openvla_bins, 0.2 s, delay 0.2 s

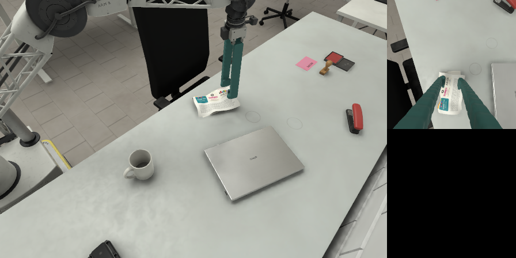R 164 -191 1035, 5 58 81, 30 76 -57, 56. Camera 1535, 4 -61 -79

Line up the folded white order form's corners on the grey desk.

130 132 135 127 125 130 88
